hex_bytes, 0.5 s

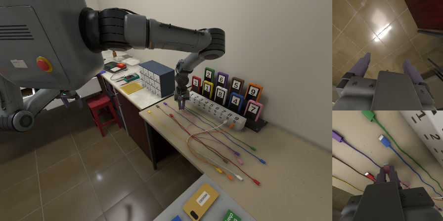R 71 626 819, 0 100 0, 100 0 0, 15. L -662 587 840, 0 100 0, 98 0 -19, 94. Base. Camera 672, -3 62 78, 100 5 0

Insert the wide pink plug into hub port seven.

57DBD17FC8027FEC5BFFF800800800800800800000800800800
